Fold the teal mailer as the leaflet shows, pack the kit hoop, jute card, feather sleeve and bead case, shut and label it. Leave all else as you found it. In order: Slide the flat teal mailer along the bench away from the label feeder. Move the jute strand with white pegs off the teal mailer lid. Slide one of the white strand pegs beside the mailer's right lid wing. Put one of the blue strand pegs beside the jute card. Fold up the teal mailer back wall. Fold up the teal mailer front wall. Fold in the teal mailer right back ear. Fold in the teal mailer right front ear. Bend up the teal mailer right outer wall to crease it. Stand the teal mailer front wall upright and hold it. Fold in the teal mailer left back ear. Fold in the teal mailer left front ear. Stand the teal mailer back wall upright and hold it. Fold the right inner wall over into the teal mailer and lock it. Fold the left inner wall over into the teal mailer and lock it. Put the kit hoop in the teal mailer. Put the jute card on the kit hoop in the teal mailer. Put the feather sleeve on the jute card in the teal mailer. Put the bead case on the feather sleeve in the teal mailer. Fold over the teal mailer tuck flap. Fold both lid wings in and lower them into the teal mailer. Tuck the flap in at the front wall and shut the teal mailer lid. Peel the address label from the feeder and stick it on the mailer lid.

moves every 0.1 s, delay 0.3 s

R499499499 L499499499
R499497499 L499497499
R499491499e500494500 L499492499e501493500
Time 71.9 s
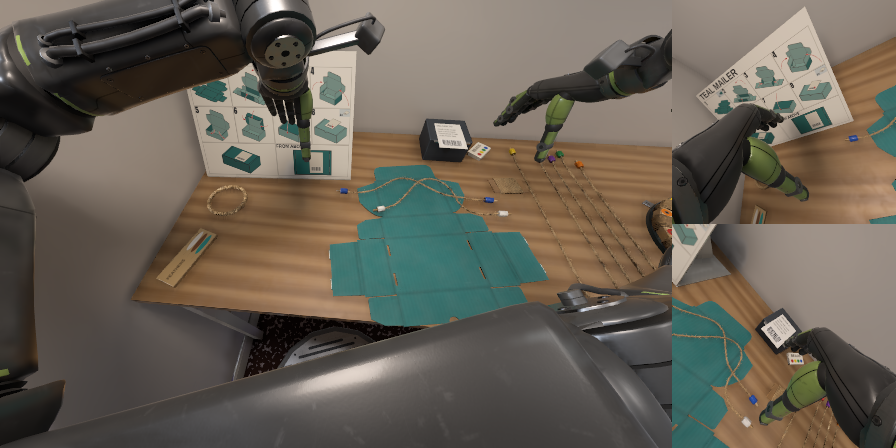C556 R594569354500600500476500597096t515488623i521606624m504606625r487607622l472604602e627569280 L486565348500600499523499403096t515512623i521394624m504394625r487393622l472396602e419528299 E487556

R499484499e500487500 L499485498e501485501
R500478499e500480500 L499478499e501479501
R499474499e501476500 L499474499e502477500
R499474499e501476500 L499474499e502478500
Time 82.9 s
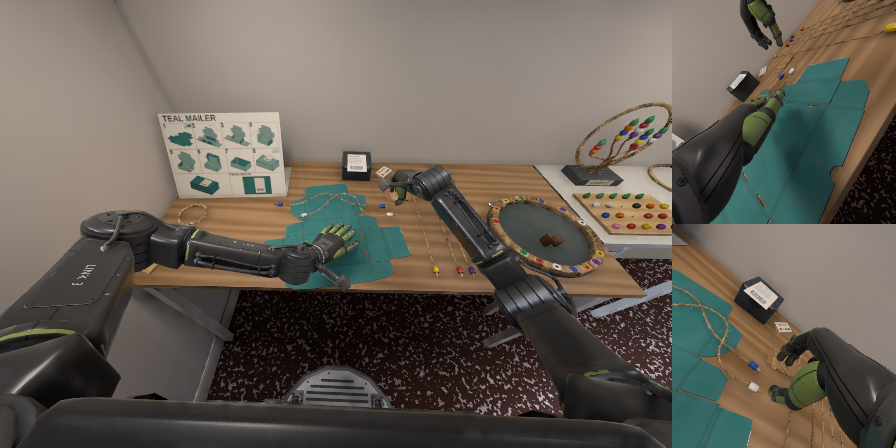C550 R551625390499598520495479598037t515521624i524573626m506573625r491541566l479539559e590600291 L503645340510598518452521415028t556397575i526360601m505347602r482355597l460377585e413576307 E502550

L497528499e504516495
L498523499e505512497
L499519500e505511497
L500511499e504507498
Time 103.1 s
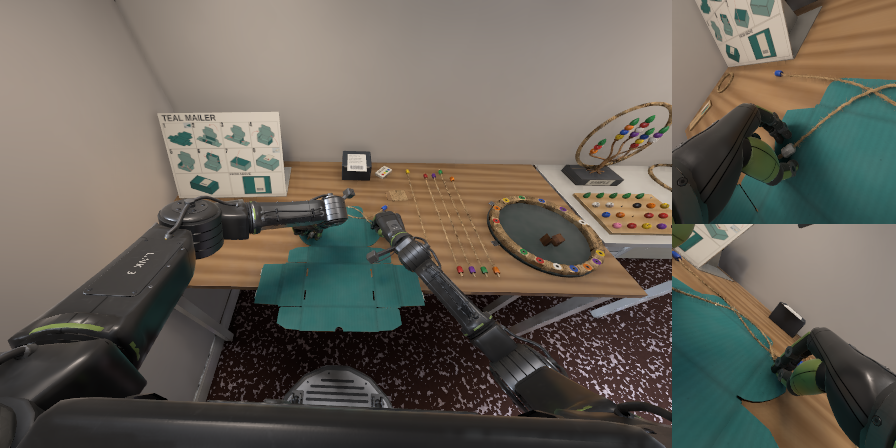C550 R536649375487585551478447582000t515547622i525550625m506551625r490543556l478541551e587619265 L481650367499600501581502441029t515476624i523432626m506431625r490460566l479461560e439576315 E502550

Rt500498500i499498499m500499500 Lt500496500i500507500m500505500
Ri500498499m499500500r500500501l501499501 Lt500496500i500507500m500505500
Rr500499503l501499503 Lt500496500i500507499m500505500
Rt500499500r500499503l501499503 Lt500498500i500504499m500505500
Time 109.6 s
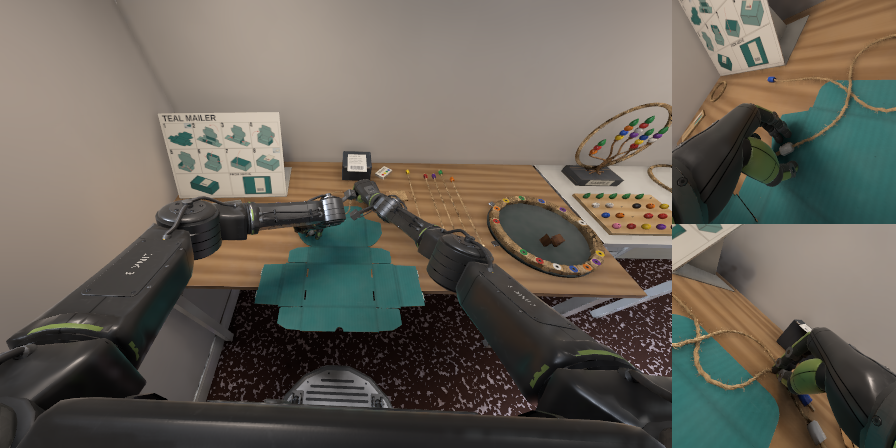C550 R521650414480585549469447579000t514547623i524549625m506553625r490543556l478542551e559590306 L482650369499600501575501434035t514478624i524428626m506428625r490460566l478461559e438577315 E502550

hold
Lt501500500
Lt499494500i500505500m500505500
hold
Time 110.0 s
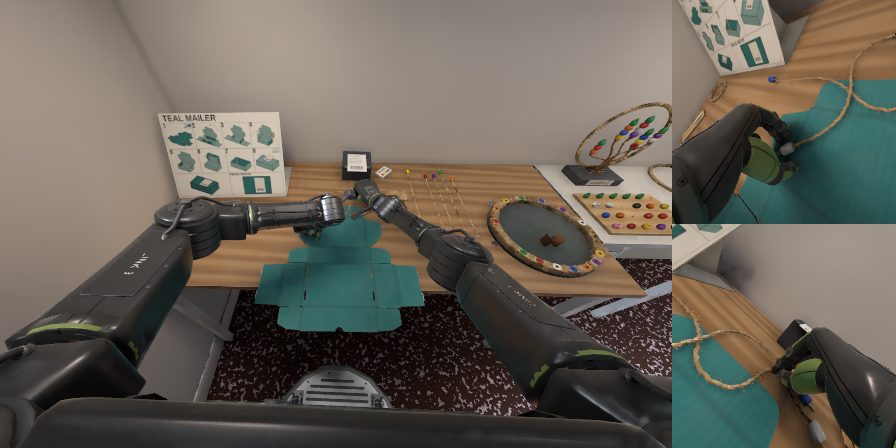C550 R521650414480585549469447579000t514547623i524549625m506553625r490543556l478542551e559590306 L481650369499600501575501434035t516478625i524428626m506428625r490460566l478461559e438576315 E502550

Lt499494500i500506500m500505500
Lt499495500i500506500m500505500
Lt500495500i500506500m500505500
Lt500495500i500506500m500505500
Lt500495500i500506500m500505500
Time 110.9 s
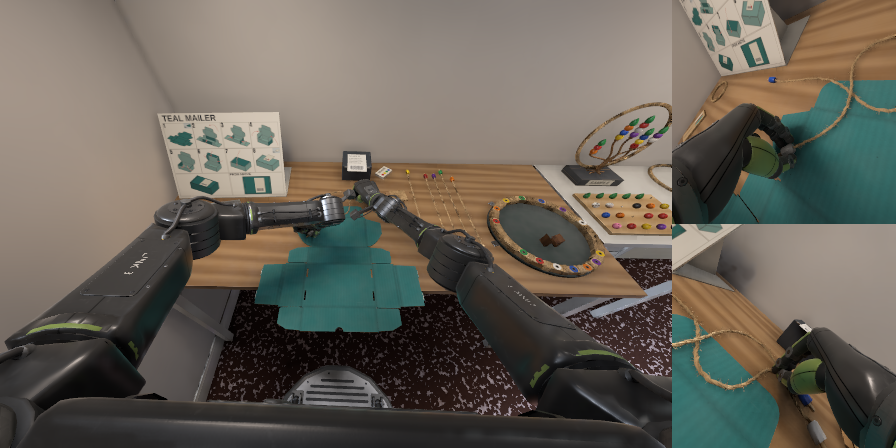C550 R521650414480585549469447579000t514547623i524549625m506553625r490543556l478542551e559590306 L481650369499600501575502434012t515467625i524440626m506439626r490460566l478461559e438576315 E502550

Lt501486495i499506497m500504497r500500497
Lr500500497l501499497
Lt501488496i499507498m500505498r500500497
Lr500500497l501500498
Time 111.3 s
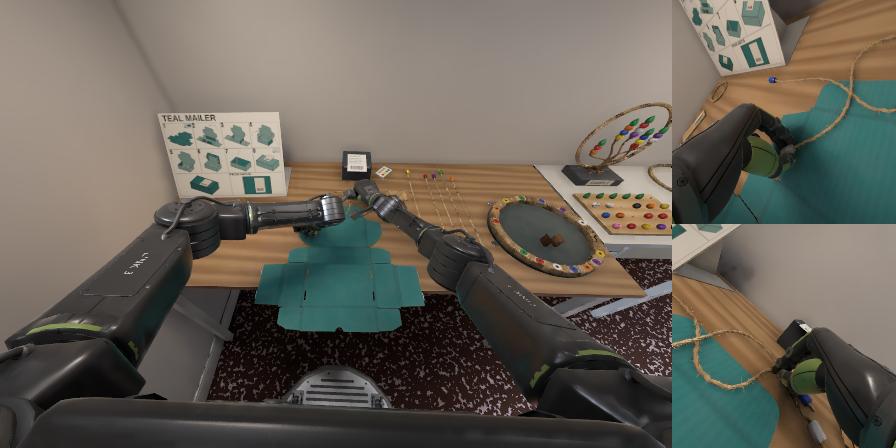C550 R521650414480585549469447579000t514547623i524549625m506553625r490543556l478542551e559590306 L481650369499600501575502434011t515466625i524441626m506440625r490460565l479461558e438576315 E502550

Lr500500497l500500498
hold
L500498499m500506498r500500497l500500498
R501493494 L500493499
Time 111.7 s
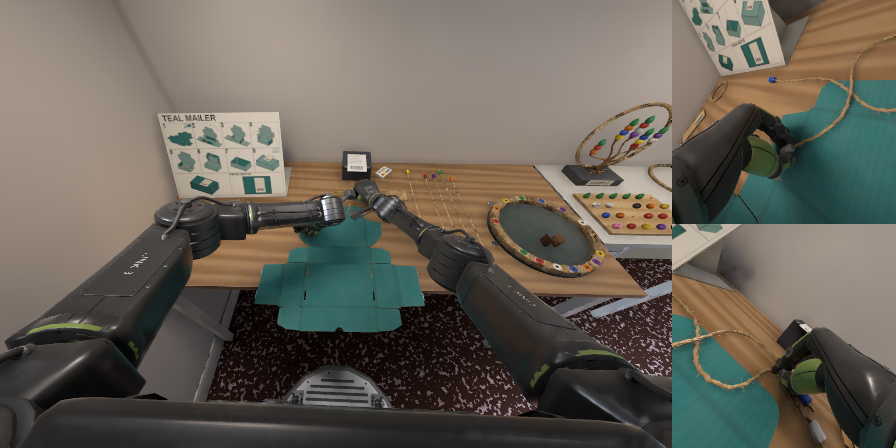C550 R521650414480585549469447579000t514547623i524549625m506553625r490543556l478542551e559590306 L481650369499600501575502434010t515465624i525441626m506440625r490460562l479460556e438576315 E502550

R502484490499500500500 L499488501500501501500r500499497l500499498
R508479485496504499500t502500499i499499499m500500499r500500501l501499501 L497484505501504501500
R514480480493508499500t501488501i500510501m500509500r500500504l501498505 L494483508502507502500
R518483477490511498500t501479502i500516501m500514500r500499506 L492484511503508502500r499499499l500499499
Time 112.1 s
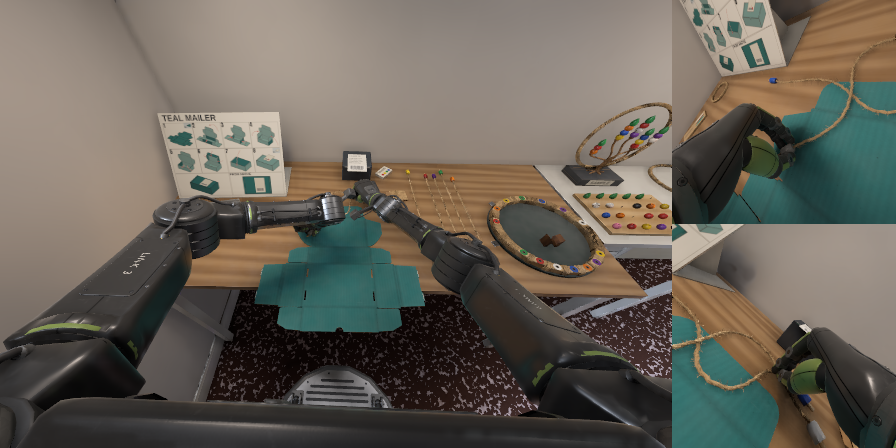C550 R522648412480585549469448579000t514547623i524549625m506553625r490543556l478542551e566593304 L481648369498600501575502434010t515465624i525442626m506440625r490460558l479460553e437575315 E502550

R518485476488512498500t501478502i501516501m500515501r500499504 L491484513503509502500
R518486476488513498500t500486501i500513500r500499503e518500494 L489486515502510502500e490487501
R518488477487513498500i500507499r500500502l500500502e515497497 L488488517503511502500r500498499l500500499
R518487477487512498500r500500502 L488489518503511502500
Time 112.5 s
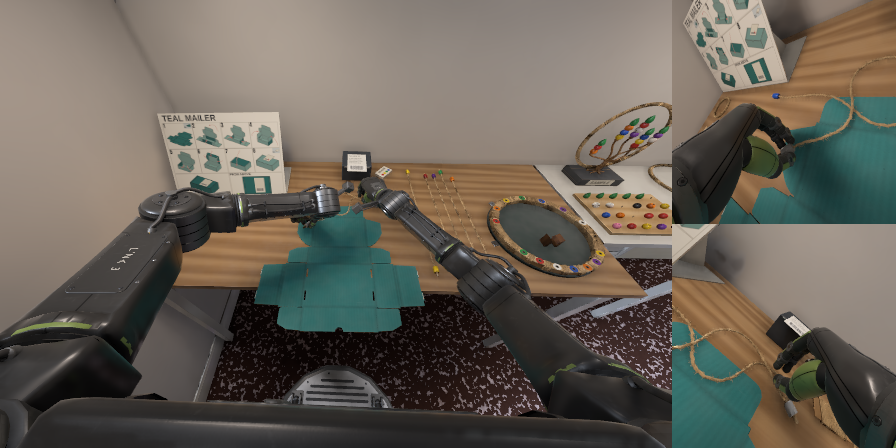C550 R529641403489592539480460589020t515529624i524563626m507565625r490542562l479540556e577600297 L478641374496600505567506426010t515466624i525442626m506440625r490459557l478458552e433571315 E502550

R517488476487512499500r500500502 L487490518503512502500
R518488477487513499500l500500502 L487489518503512502500
R517489478487512498500 L488490517502511501500
R511491485491508498500r500499501 L492492511502507501500
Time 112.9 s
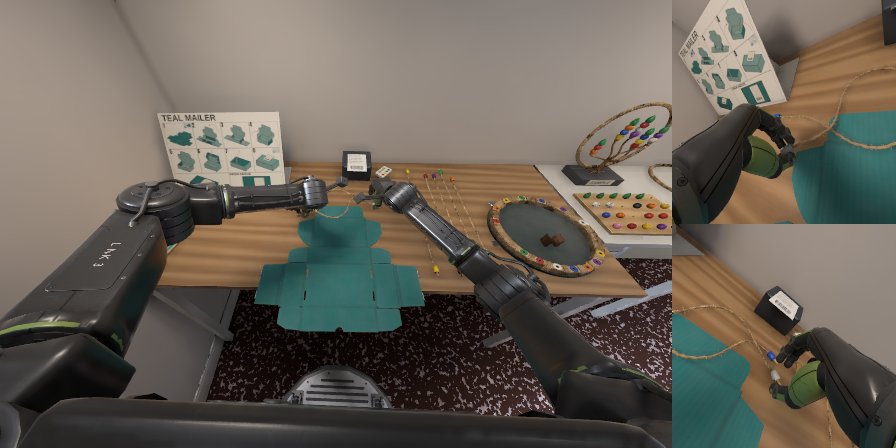C550 R537636393497597523497477597031t515523624i524570625m507570626r490542564l478540558e583599294 L473637382494599510553511416010t515466624i525442626m506440625r490457556l478458551e427567315 E502550

Rl501499501
Rr500499501 L500499499
hold
hold
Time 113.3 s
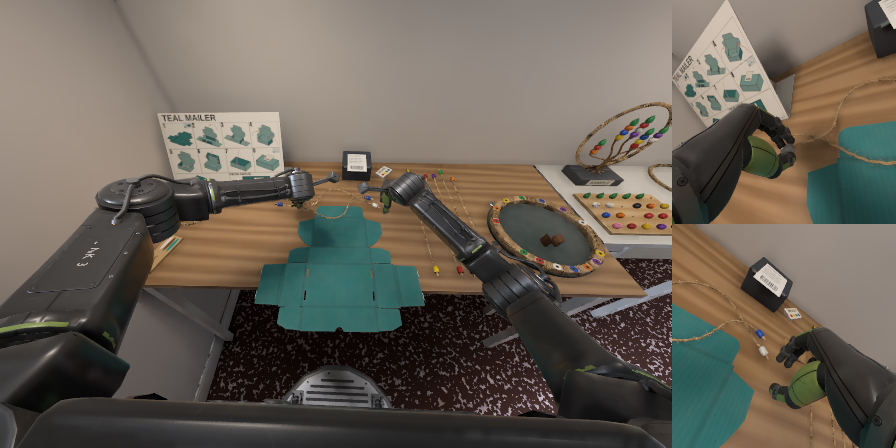C550 R543634387501599511509489599031t515523624i524570625m507570626r490541565l478540559e585598295 L469634388494599513543514411010t515466624i525442626m506440625r490457556l478458551e424565314 E502550

hold
R499499499
R498499499 L500499498
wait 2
Lt502489497i498508497
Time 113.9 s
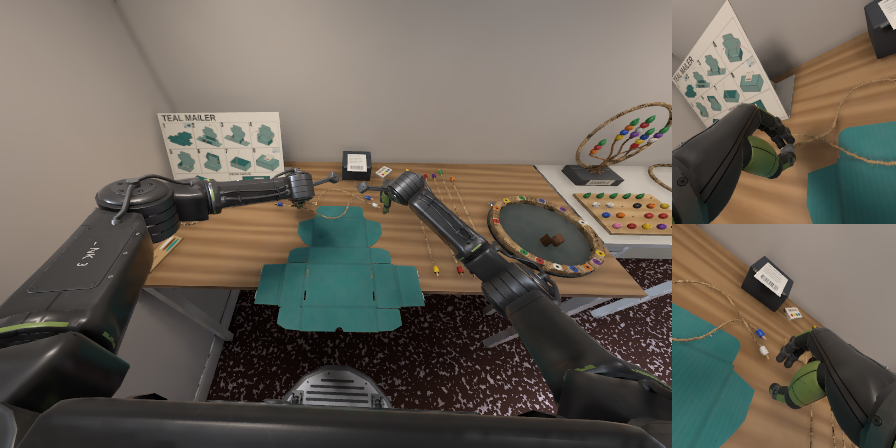C550 R543634387501599510509490599031t515523624i524570625m507570626r490540566l479539560e585598295 L469634387494599513544514411010t515466624i525442626m506440625r490457556l478458551e424565314 E502550

hold
B503500500
B512500500
B524501500
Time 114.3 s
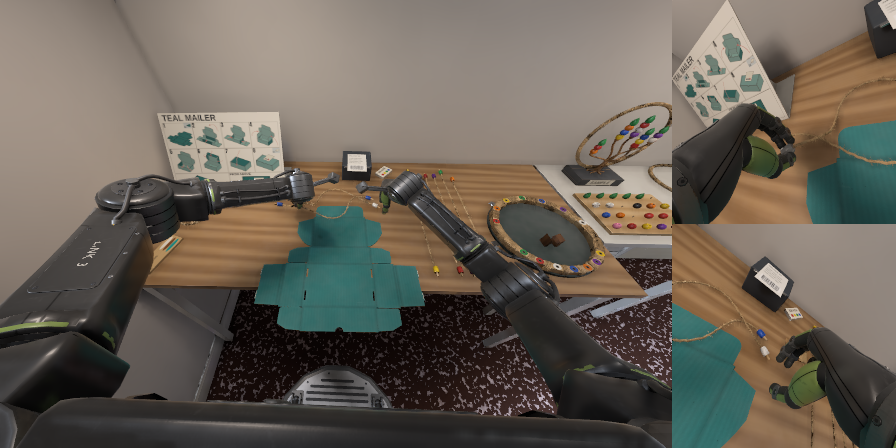C550 R542634387501599510509490599031t515523624i524570625m507570626r490540566l479539560e585598295 L469634387494599513544514411010t516466624i524442626m506441625r490457556l478458551e424565314 E502550

B533501500
B535501500
L500501501 B529501500
B517501500
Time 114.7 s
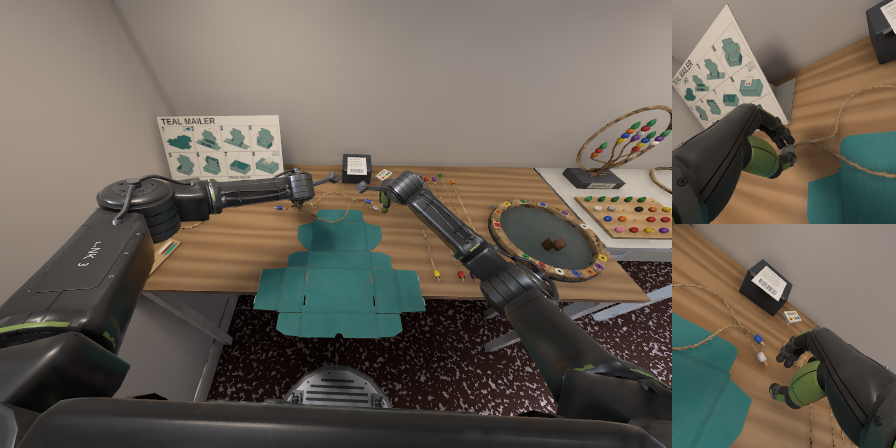C550 R542633388501599511509489599031t515523624i524570625m507570626r490540566l479539560e584598297 L469634389494599513544515411010t516466624i524442625m506441625r490457556l478458551e424565316 E502550

hold
hold
hold
hold
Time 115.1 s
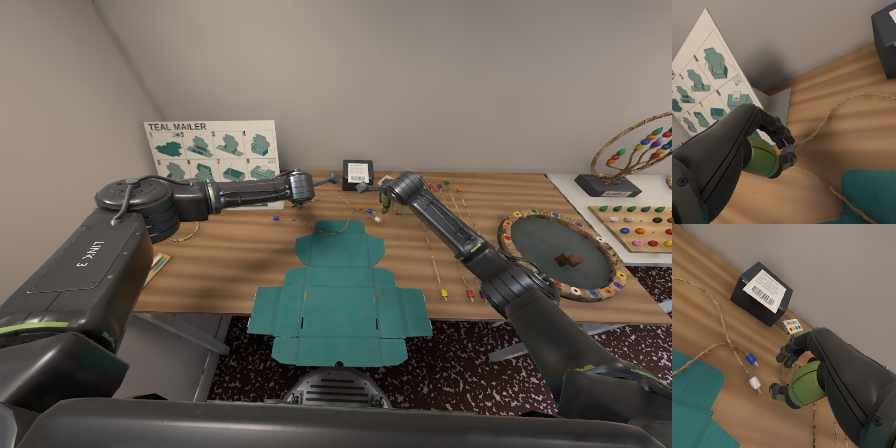C551 R542634385501600510508490599031t515523624i524570625m507570626r490540566l479539560e585598292 L469635385494599512544514411010t516466624i524442625m506441625r490457556l478458551e423565311 E502550

hold
hold
hold
hold
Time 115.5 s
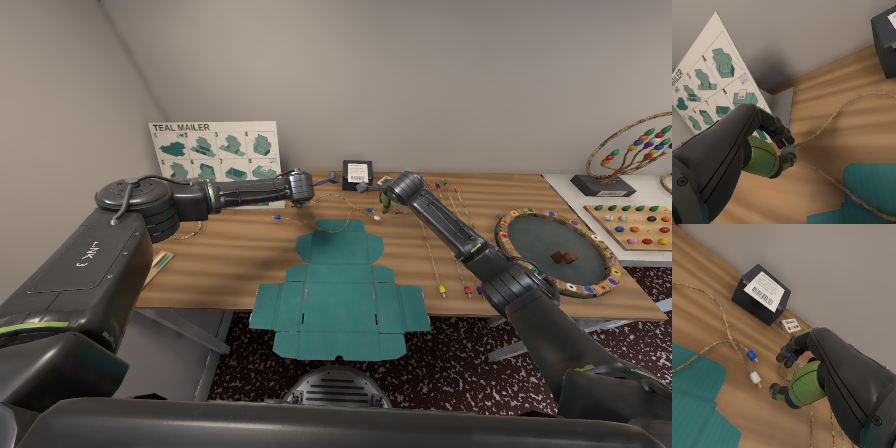C550 R542633387501599511509489599031t515523624i524570625m507570626r490540566l479539560e585598296 L469634388494599513544514411010t516466624i524442625m506441625r490457556l478458551e424565315 E502550

hold
hold
hold
hold
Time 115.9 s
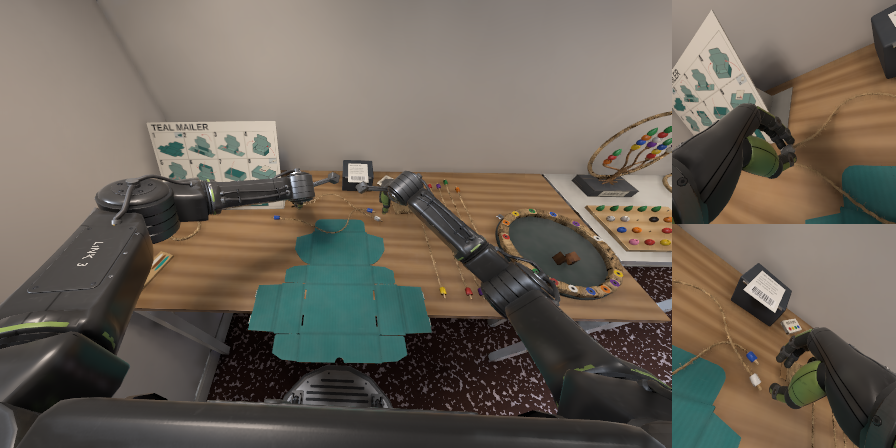C550 R542634387501599510508490599031t515523624i524570625m507570626r490540566l479539560e585598295 L469634387494599513544514411010t516466624i524442625m506441625r490457556l478458551e424565314 E502550

R498502500499508501500 L497499498500507500500
R497505501498516501500 L493499497500514500500
R495507501497519501500 L489498498500516500500
R495507501497519501500 L490498498500516500500
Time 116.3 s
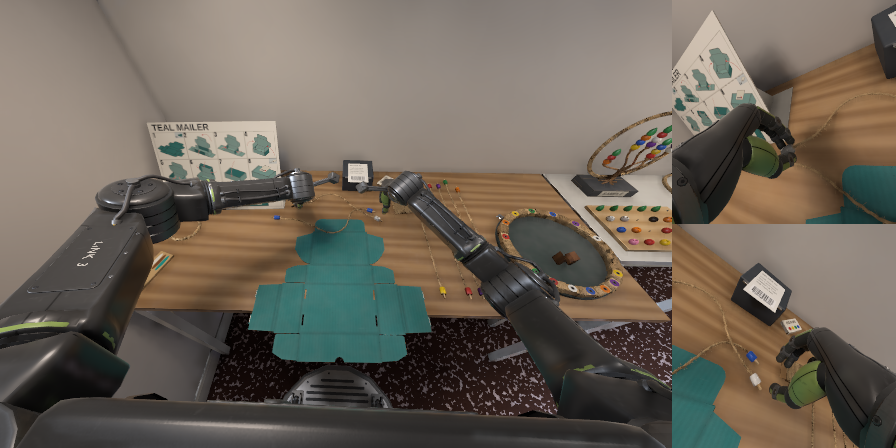C550 R542634387501600510513490599031t515523624i524570625m507570626r490540566l479539560e583598295 L469635387494599513540514410010t516466624i524442625m506441625r490457556l478458551e422565314 E502550

R496507501498519501500 L494498499500510500500
R497508501498519501500 L499499499
R498511501498517501500
R499514500498515500500
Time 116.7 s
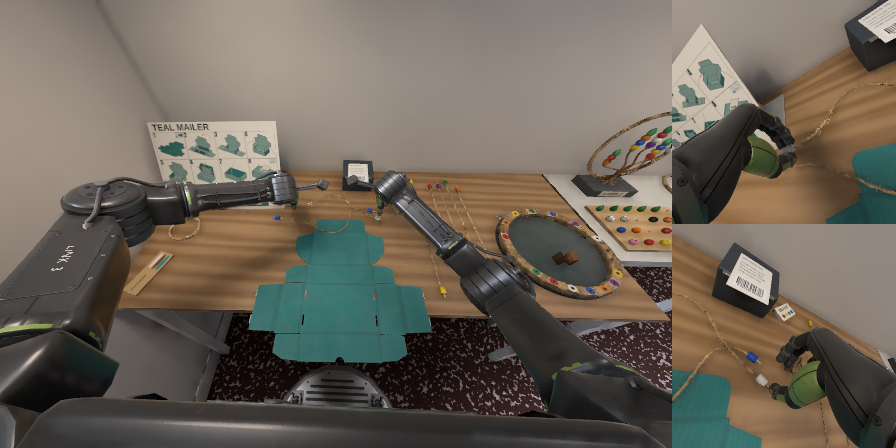C550 R540638387501600505540495591031t515523624i524570625m507570626r490540566l479539560e574599298 L466634387497599514521514403010t516466624i524442625m506441625r490457556l478458551e415564311 E502550

R499516499499509500500
R499517499
R501518499
R501516499500500500500
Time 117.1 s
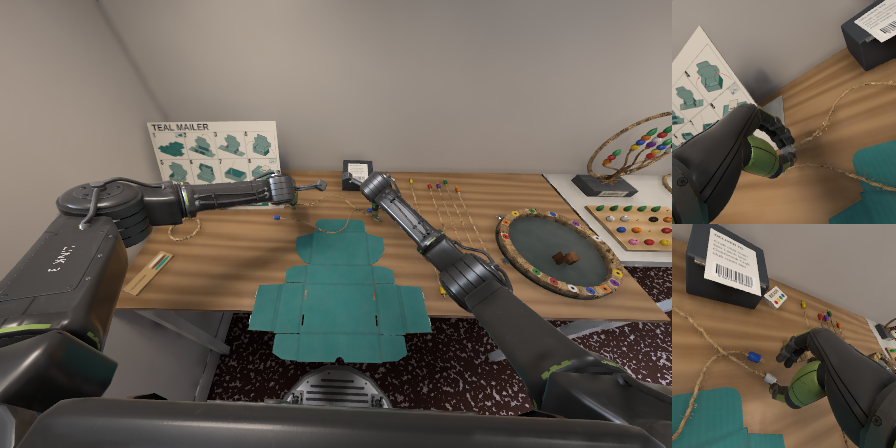C550 R539644388501600502558498581031t515523624i524570625m507570626r490540566l479539560e565598300 L466634387497599514521514403010t516466624i524442625m506441625r490457556l478458551e414564311 E502550

R501509499
Li498506498
hold
hold
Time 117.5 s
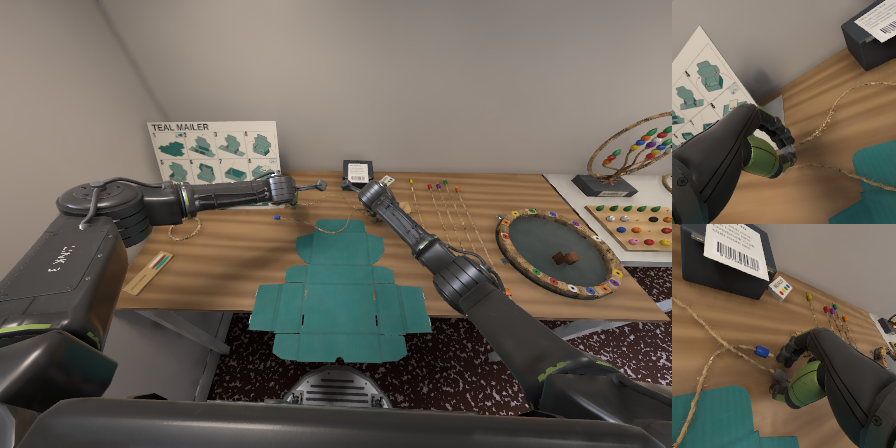C550 R539650388501600502559498581031t514523624i524570625m507570626r490540566l479539560e563599300 L466634387497599514521514403010t516466624i524442625m506441625r490457556l478458551e414564311 E502550

hold
Rt501501500
L501499500
hold
hold
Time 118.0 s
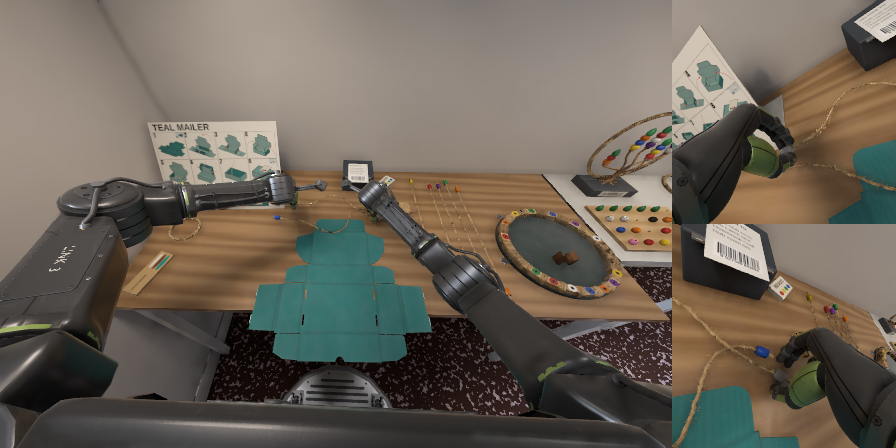C550 R539650388501600502559498581031t514523624i524570625m507570626r490540566l479539560e563599300 L466634387497599514521514403010t516466624i523442626m506441625r490457556l478458551e415564311 E502550

hold
R501500498
R501498498t502501500
R500497499
R500497499
Rt499505500i500496500m500494500 Lt500488497i499507498
L500498499
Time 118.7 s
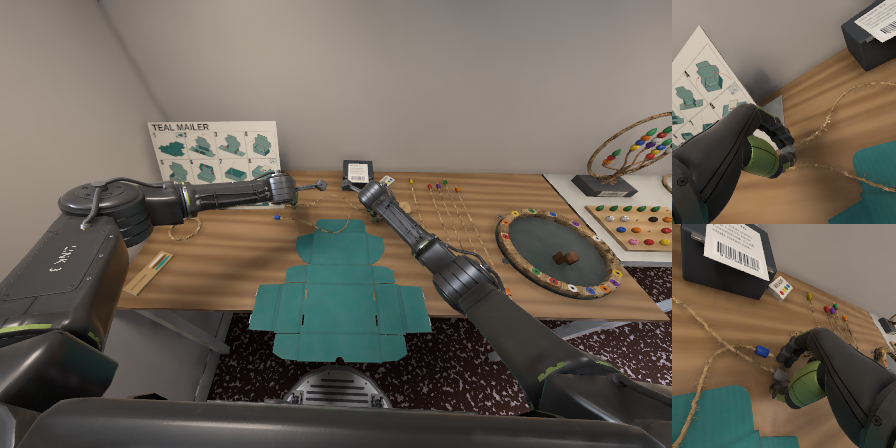C550 R539650388501600501559498581031t516524624i524570625m507570626r490540566l479539560e564599300 L466635387497599514521514403010t516466624i523442626m506441625r490457556l478458551e415564311 E502550

Ri500496500m500494500
Rt500504500i500495500m500494500
R501499499t500504500m500494500
Rt500504500i500495500m500494500
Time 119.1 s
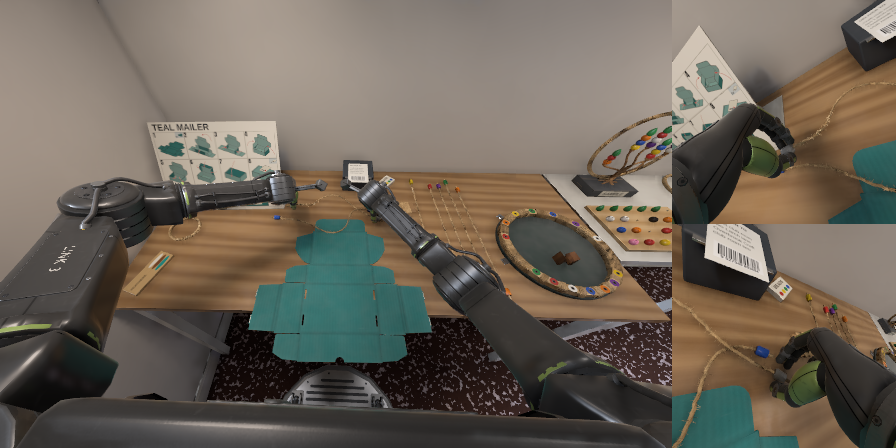C550 R539650388501600502559498581024t515527624i524567625m507565626r490540566l479539560e564599300 L466634387497599514521514403010t516466625i524442626m506441625r490457556l478458551e415564311 E502550

Rt500504500i500495500m500494500
Rt500499500i500495500m500499499
Ri500495500
Ri500495500
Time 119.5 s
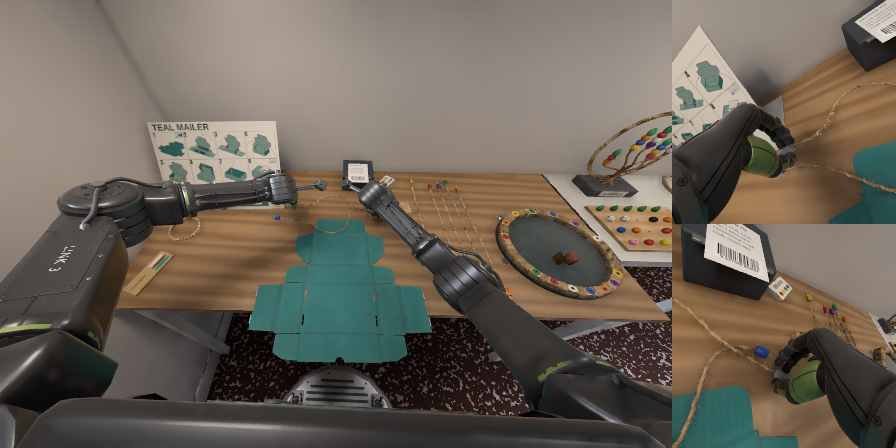C550 R539650388501600502559498581013t515531625i524561625m507559626r490540566l479539560e564599300 L466634387497599514521514403010t515466625i524442626m506441625r490457556l478458551e415564311 E502550

Rt500504499i499499500m500498500
Rt500510498i499499499m500496499r500500499l500500498
Rt501509498i499500499r500500497l500500497
Ri499498498
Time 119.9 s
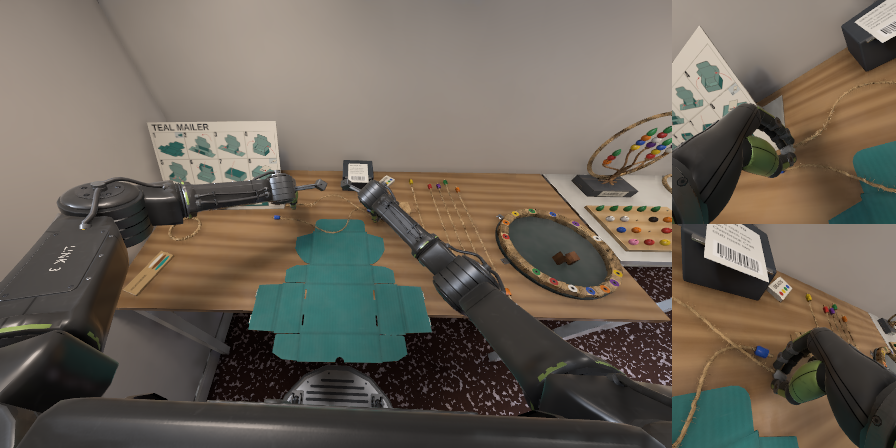C550 R539650388501600502559498581012t515530625i524556626m507558625r490540566l479539560e564599300 L466634387497599514521514403010t515466625i524442626m506441625r490457556l478458551e415564311 E502550

Rt500507498i499496499m499496498r500500497l501500497
Rt500508498m499495498r500500497
Rl501501498
Rr500500497l500501498
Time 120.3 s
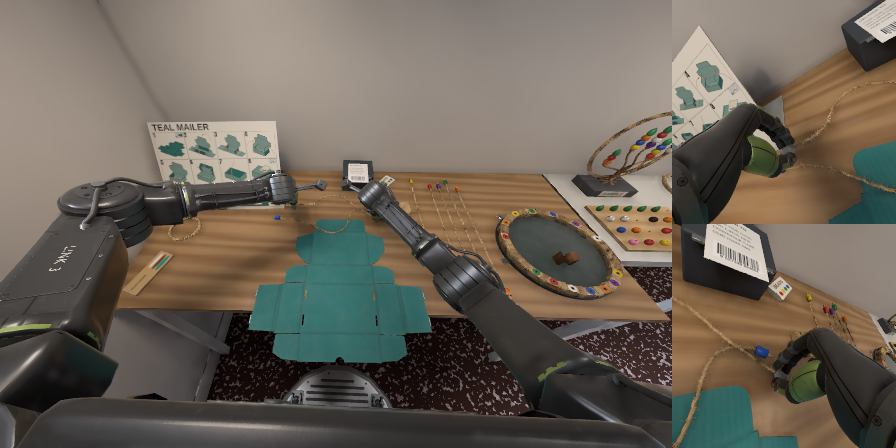C550 R539650388501600502559498581010t516532624i523558625m507557625r490540563l479539557e564599300 L466634387497599514521514403010t515466625i524442626m506441625r490457556l478458551e415564311 E502550

hold
Rr500501497l500500498
R502498499
Rl500501498
hold
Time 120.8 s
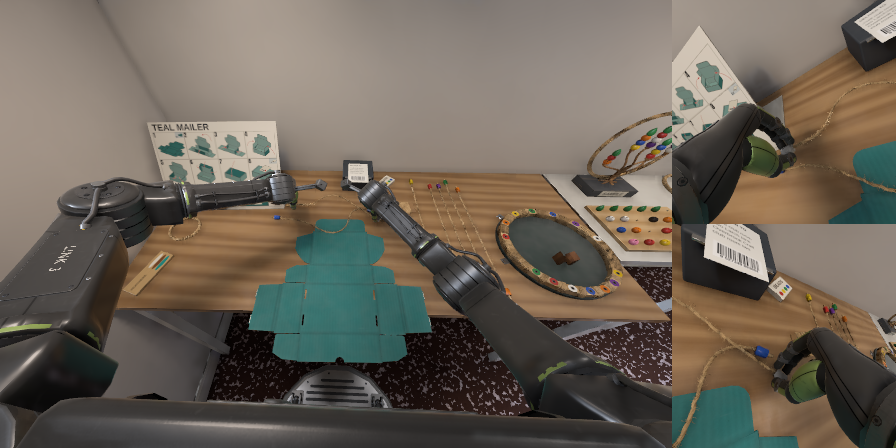C550 R539650388501600502559498581010t516532624i523558626m506557625r490540559l479540554e564599300 L466634387497599514521514403010t515466625i524442626m506441625r490457556l478458551e415564311 E502550

Rr499501499
hold
R501496497500499500500
R503490496500497500500
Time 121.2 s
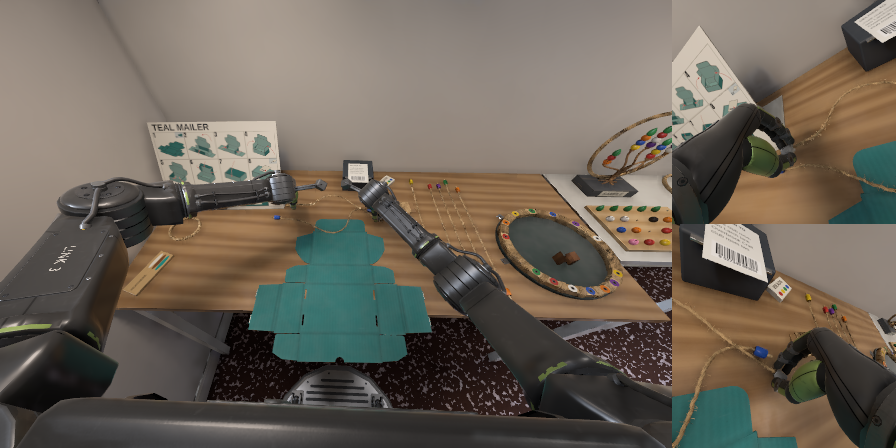C550 R540650388501600502559498581010t516532624i523558626m506557625r490542557l478541552e564599300 L466634387497599514521514403010t515466625i524442626m506441625r490457556l478458551e415564311 E502550

R507489493500492500500e518501497
R511494490500486500500e528504492
R514499487500482500500
R514500486500481501500t499508498r500501499l500501500
R514499487500481501500l500501499
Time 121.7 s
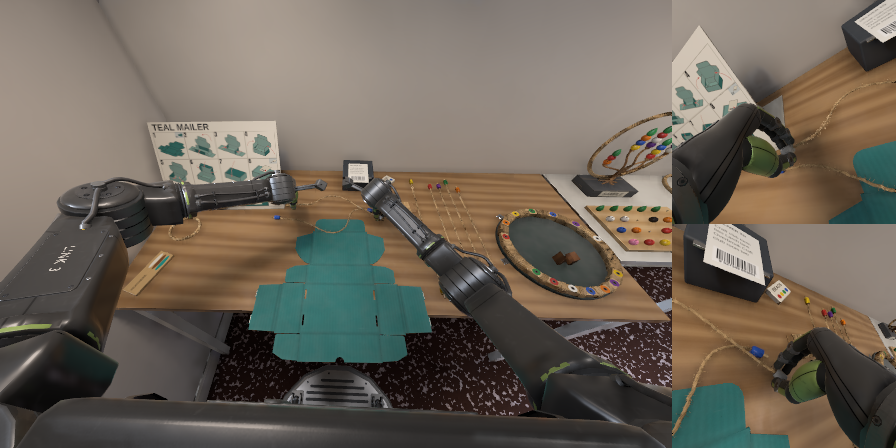C550 R542646386501600502552498586010t516532624i523558626m506557625r490542557l478541552e572600297 L466634387497599514521514403010t515466625i524442626m506441625r490457556l478458551e415564311 E502550

R514499487500481500500
R514499487500481500500
R513499487500481500500
R511502490499485500500
